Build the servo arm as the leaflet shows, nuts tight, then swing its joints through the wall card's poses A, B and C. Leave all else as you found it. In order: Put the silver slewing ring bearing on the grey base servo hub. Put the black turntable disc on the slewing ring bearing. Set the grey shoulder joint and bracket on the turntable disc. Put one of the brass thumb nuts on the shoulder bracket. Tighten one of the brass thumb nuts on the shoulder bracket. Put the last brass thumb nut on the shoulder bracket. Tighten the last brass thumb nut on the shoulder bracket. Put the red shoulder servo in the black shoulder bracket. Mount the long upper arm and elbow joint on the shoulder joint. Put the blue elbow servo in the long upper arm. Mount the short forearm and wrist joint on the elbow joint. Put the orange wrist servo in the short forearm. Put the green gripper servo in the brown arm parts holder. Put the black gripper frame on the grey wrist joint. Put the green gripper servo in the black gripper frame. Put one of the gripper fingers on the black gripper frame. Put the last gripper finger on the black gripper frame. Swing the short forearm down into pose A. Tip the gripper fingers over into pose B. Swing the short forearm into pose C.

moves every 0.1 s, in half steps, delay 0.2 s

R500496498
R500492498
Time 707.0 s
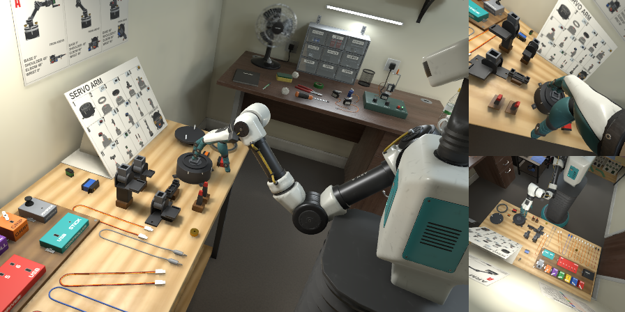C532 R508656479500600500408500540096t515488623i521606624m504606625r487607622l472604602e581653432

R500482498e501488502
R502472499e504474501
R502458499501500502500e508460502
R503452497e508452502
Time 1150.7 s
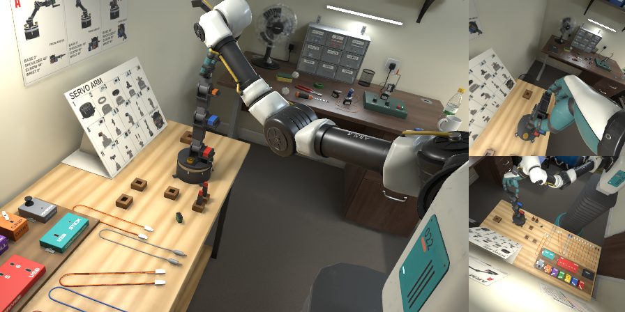C532 R496586500469594512530498595043t515507624i515586625m506545563r490543556l478541551e547584418

R501514496
R500510498
R503508497
R503506497
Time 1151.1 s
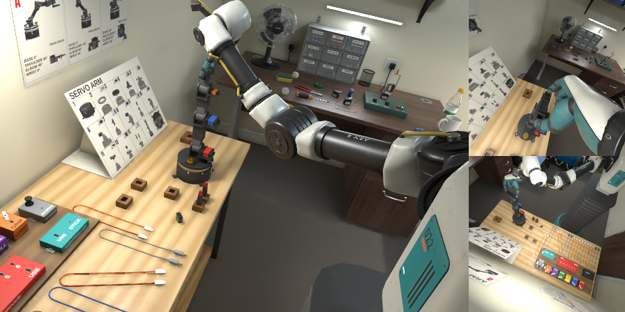C532 R495589500469594511530499595043t516507624i515586625m506545563r490543556l478541551e548586418

R503506497
hold
hold
hold
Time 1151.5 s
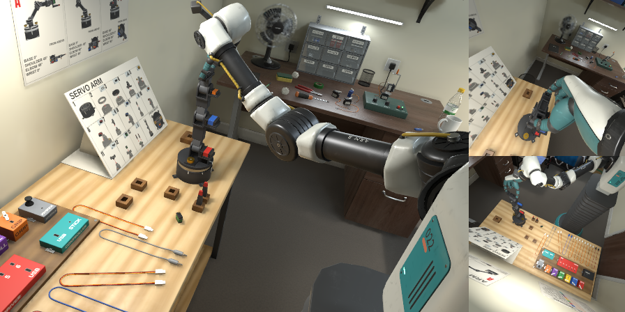C532 R496589500468594512530498595043t516507624i515586625m506545563r490543556l478541551e549587418

R502496499500500500500
hold
hold
hold
R503496497
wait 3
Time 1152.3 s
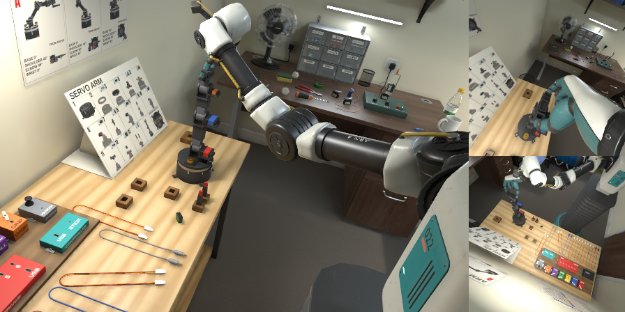C532 R496589500468594512530498595044t516506624i515586625m506545563r490543556l478541551e549586418

hold
Rt500519499i501482499
Rt500499500i500499500
Rt500498500i500502500
Rt500497500i500504500
Rt500491500i500510500m500499503r500499502l500499501
Rt499488500i500512500m500499506r500497503l501497503
R501494496t499493500i500507500m500500506r500498506l500498505
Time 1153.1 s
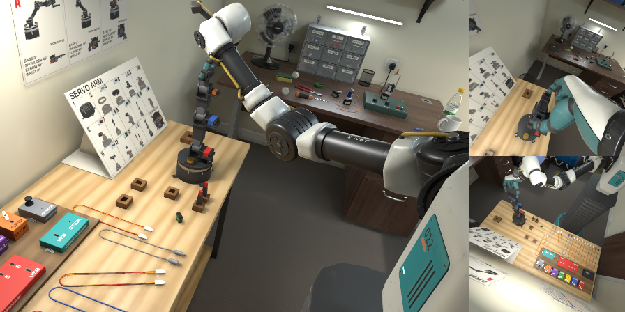C532 R496589500469594512530498595052t516501624i515591625m506544563r490543556l478541551e549587418

Rt499499500m500500506r500499504l500499503
Rt500502500m500500506l500500502
Rr500500502l501500502
hold
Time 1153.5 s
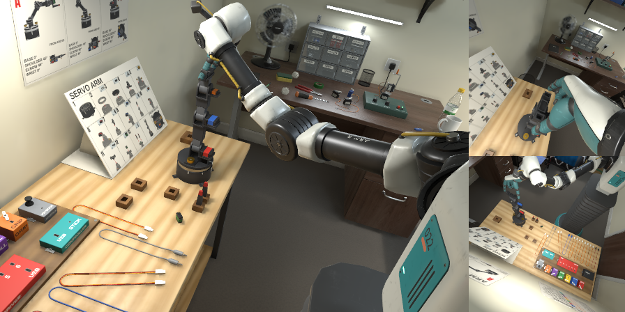C532 R496589500469594512530498595061t515495625i515598625m506544572r490540561l478539556e549586418

Rr500500502
Rr500500502l500500502
Rr500500502
Rr500500502l500500502
R503488497
R501472496
R499456494500496498500
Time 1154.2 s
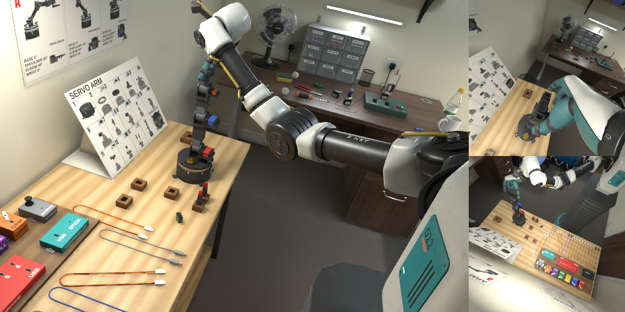C532 R496589500468594512530498595061t515495624i515598625m506544574r490540565l479539559e549586418

R493450488503488497500
R486460480505480495500
R478480472508476494500
R472502462510470492500
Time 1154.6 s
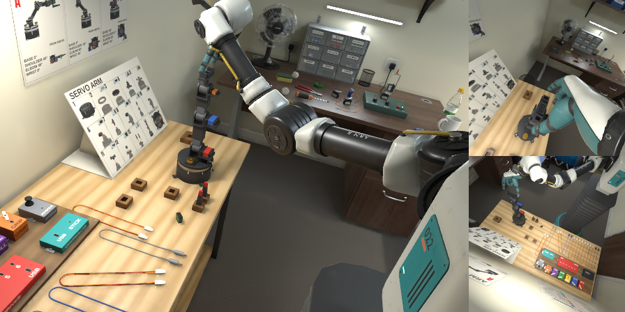C532 R494582499469595511525497597061t515495624i515598625m506544574r490540566l479539560e546582418

R467518455510466492500
R470528452510464492500
R477534451510462492500
R482536455513462491500
